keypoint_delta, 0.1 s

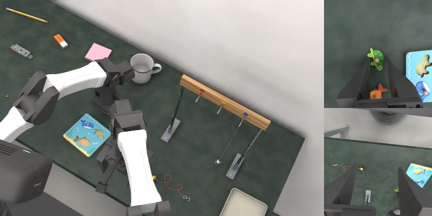R 29 1230 483, 2 100 -1, -87 2 49, 75. L 38 1432 773, 11 99 -9, -63 0 -78, 30. Camera 2251, 11 86 50, 99 -13 0

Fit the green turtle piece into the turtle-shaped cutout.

L500500500503500504497500496
